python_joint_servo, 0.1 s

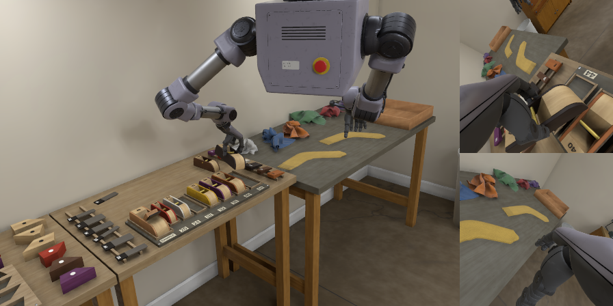R joints 31 -15 57 160 56 -163, 628 -9 1017, -6 4 -100, 99 -11 -6, 96, tips 15 -12 123, 26 105 124, 5 106 125, -16 106 122, -40 102 103. L joints -36 47 114 38 -45 -16, 289 441 993, -9 22 -97, -84 51 19, 51, tips 15 -13 125, 23 -79 125, 5 -80 125, -12 -43 56, -28 -40 51. Torso joints 787. Base. Camera -1209 -340 1698, 82 43 -39, 44 -90 -6
right.servo_j([0.545, -0.263, 0.992, 2.788, 0.979, -2.838])
right.gripper.move(0.096)
right.move_thumb(0.015, -0.012, 0.123)
right.move_index(0.026, 0.105, 0.124)
right.move_middle(0.005, 0.106, 0.125)
right.move_ring(-0.016, 0.106, 0.122)
right.move_little(-0.040, 0.102, 0.103)
left.servo_j([-0.621, 0.823, 1.988, 0.659, -0.788, -0.276])
left.gripper.move(0.051)
left.move_thumb(0.015, -0.013, 0.125)
left.move_index(0.023, -0.079, 0.125)
left.move_middle(0.005, -0.080, 0.125)
left.move_ring(-0.012, -0.043, 0.056)
left.move_little(-0.028, -0.040, 0.051)
torso.move(0.787)
base.move(0.000, 0.000, 0.000)

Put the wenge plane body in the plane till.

right.servo_j([0.546, -0.264, 0.989, 2.788, 0.978, -2.837])
left.servo_j([-0.615, 0.662, 1.931, 0.563, -0.670, -0.254])
left.gripper.move(0.037)
left.move_thumb(0.021, -0.069, 0.101)
left.move_index(0.020, -0.049, 0.117)
left.move_middle(0.005, -0.051, 0.115)
left.move_ring(-0.012, -0.042, 0.056)
